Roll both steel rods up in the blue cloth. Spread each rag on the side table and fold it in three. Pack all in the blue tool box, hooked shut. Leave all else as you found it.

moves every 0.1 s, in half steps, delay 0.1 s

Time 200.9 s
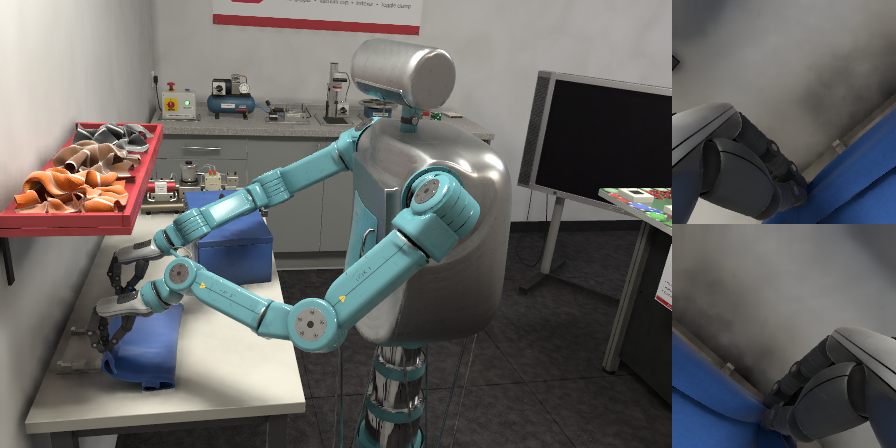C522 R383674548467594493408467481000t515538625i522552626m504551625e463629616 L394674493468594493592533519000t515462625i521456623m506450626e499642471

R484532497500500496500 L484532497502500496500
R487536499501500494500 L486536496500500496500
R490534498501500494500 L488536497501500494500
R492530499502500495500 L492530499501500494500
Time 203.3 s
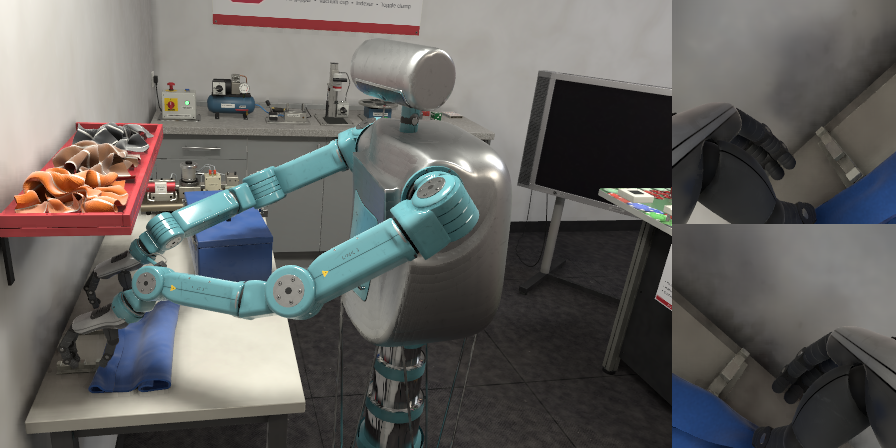C522 R375682547484599497403483481035t515522624i521572626m504572625e459623603 L386682492484599496597517519035t515479625i521428625m504428626e488630479

R500490500 L503488499502500496500
R500492500501500498500 L501490498
L500496500
hold
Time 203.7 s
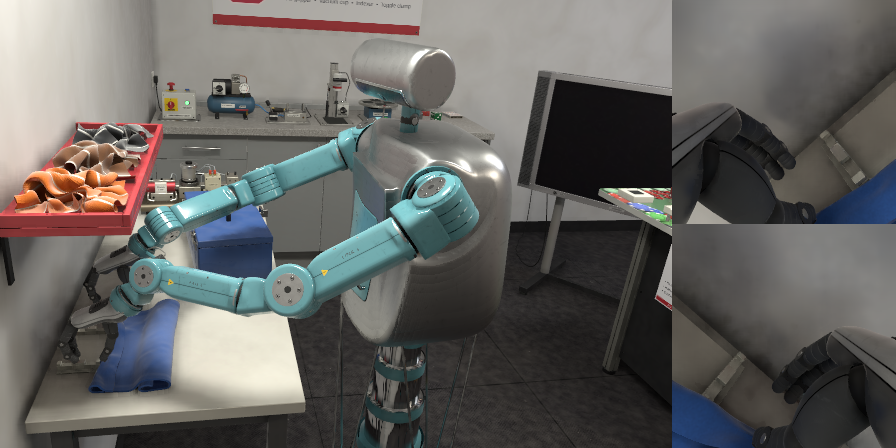C522 R376679547486599497403486481035t515522624i521572626m504572625e459622603 L387679492486599497597514519035t515479625i521428625m504428626e488630478

hold
R506500492500498500500 L502500501500502500500e500498491
R510500483499496502500 L505500502499504502500
R517500472498494504500 L510502502498506504500
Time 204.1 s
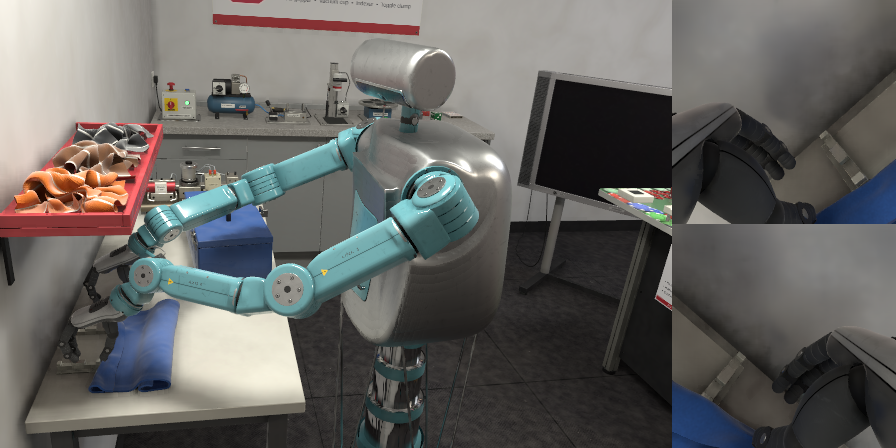C522 R376679547486599497403486480035t515522624i521572626m504572625e458622603 L387679492486599497597514518035t515479625i521428625m504428626e488629478

R519502467498492505500 L511504505500508504500
R523502462498490505500 L513502506499510506500
R523504462499488508500 L515504506499510506500
R522504464499488508500 L515504506500510509500
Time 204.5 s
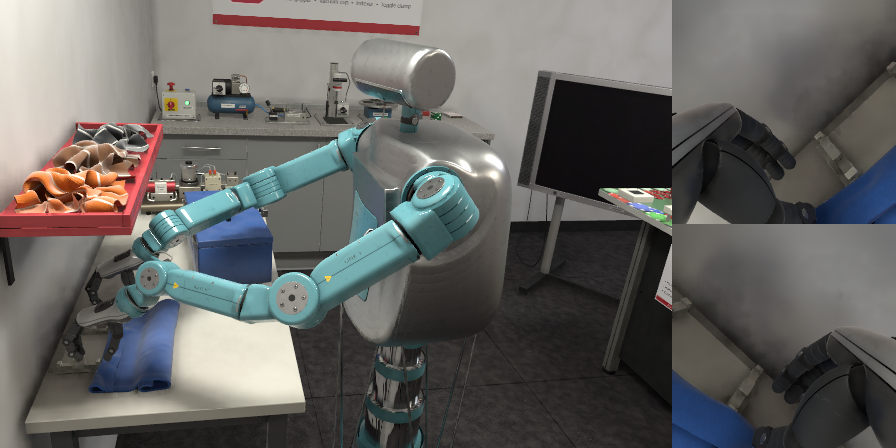C522 R380679540483598495405482475035t515522624i521572626m504572625e459624603 L389679493482598498598518513035t515479625i521428625m504428626e491633474

R521506468497488507500 L514504504500512509500
R521506472498488505500 L514506504499512506500
R519506478498488505500 L512508503499512506500
R516506483497490507500 L511510505499512506500
